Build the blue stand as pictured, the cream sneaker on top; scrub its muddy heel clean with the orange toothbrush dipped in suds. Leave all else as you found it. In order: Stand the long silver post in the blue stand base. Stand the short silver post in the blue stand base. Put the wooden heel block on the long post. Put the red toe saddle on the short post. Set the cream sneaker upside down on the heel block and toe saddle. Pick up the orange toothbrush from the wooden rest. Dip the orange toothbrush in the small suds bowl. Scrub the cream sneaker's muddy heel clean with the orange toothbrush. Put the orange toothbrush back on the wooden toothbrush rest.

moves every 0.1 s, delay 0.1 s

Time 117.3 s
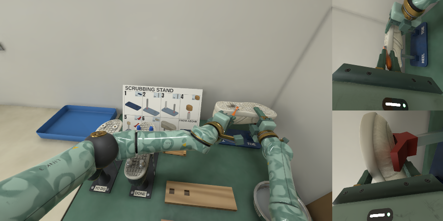C539 R607612384507500600502600499074e575608263 L571597361575521563488598482010e462575307 E508539

R500499499 L491503495
L483503480
L483503480
L494504495
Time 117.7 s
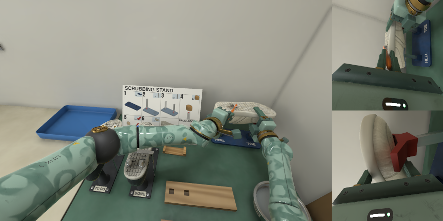C539 R606611383506500600500600500074e574608262 L568597359575521563488598482010e455576308 E508539

R501500500500500500500 L507504513
R501500500 L513504524
R499499500501499501506 L512504523
R499499499501499502500 L500503506
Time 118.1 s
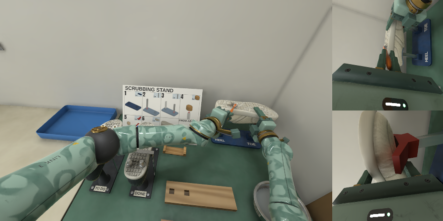C539 R607612384507500600502600500074e574608262 L570597363575521563488598482010e460574308 E508539

R499499499 L488503487
L481503477
L481504478
L493504495
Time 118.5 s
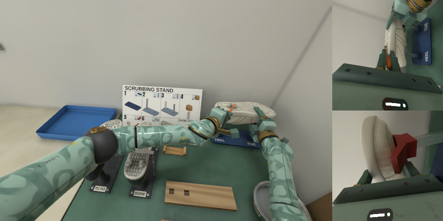C539 R606612383506499600500600501074e574608262 L566597360575521563488598482010e453576308 E508539

L507504514
L514504526
L513504524
L501503506e504490503
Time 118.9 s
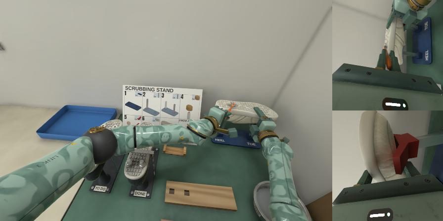C539 R607612384507501600502600499074e575608262 L569597366575521563488598482010e460574308 E508539

L488503486e483498505
L480503475e472504505
L480504476e474505503
L493505495e493497503
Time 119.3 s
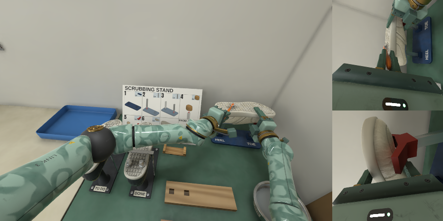C539 R606611383506499600500600501074e574608262 L564596360575521563488598482010e451576308 E508539

L507504516
L514504527
L514504525
L501504506
